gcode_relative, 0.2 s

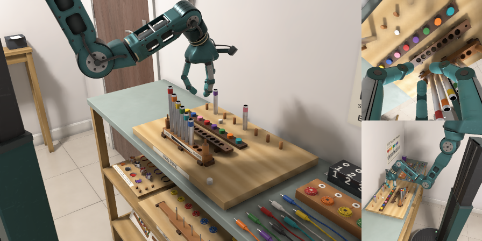R 453 -173 178, -1 -1 -100, -100 -9 1, 32, tips 0 -24 152, 21 12 152, -21 12 152. Base. Camera -360 -800 573, 67 60 -44, 65 -76 -5

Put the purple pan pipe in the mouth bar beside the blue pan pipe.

G91 G1 X44.6 Y16.5 Z-6.5 A0.3 B-0.2 C-2.9 S32.3
